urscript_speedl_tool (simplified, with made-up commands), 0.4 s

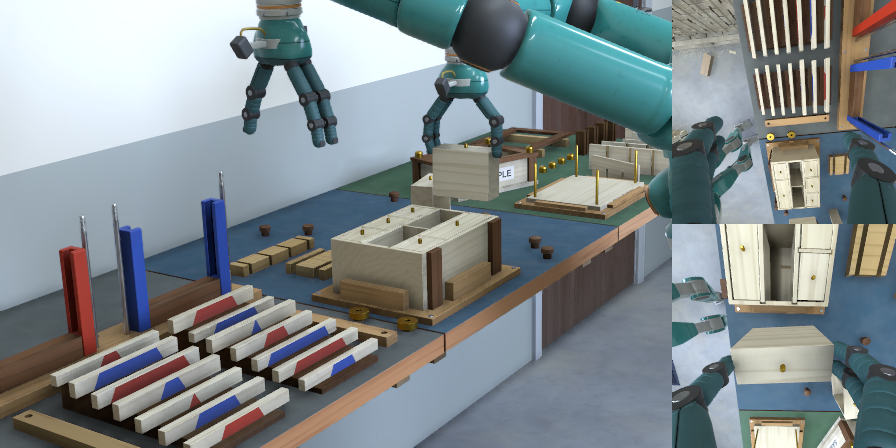R 204 395 1877, 0 100 0, -85 0 53, 102, tips 0 -61 145, 12 58 146, -12 58 147. L -79 270 1450, 0 100 0, -70 0 71, 126, tips 0 75 145, 12 -74 147, -12 -74 147. Base. Camera 598, -1 27 96, 100 5 0

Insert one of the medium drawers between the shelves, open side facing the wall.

right: speedl(in_tool([0.107, 0.001, -0.025, 0.00, 0.00, -1.36]), a=5)
right: rq_move(78)
right: set_thumb([0.000, 0.000, 0.000])
right: set_index([0.000, 0.000, 0.000])
right: set_middle([0.000, 0.000, 0.000])
left: speedl(in_tool([0.000, 0.000, 0.000, 0.00, 0.00, 0.00]), a=5)
left: rq_move(0)
left: set_thumb([0.000, 0.000, 0.000])
left: set_index([0.000, 0.000, 0.000])
left: set_middle([0.000, 0.000, 0.000])
set_base([0.000, 0.000, 0.000])
